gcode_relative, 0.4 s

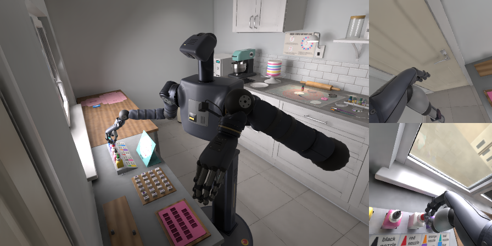R 260 -679 143, 5 -4 -100, 74 -67 7, 6, tips 16 36 123, 24 58 125, 6 56 125, -10 40 63, -21 40 57. L 466 324 474, 0 0 -100, -100 0 0, 96, tips 15 12 123, 21 -106 124, 4 -106 125, -13 -107 122, -28 -104 102. Base. Camera 809 578 860, -64 -63 -44, -67 74 -7

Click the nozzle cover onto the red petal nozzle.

T1 G91 G1 X0.1 Y-0.2 Z-3.6 A0.0 B0.0 C-0.5 S0.0
T1 M100 (thumb) -0.8 -5.3 2.3
T1 M100 (index) 0.8 2.9 0.5
T1 M100 (middle) 0.1 2.9 1.2
T1 M100 (ring) 0.1 -0.2 -1.3
T1 M100 (little) -0.4 0.1 -1.2
